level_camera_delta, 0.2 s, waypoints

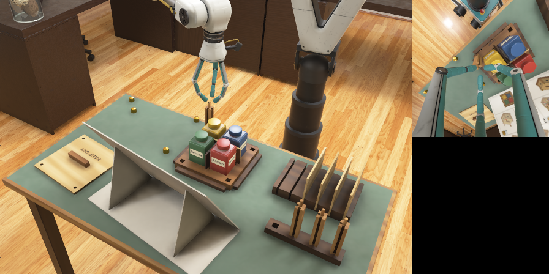R 19 712 1096, -2 100 0, -21 -1 -98, 21, tips 0 -17 199, 15 8 199, -15 9 200. Base. Camera 1691, 0 62 78, 100 0 0

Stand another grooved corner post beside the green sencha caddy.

R528481445500500500500i500500500m500500500 B500500500
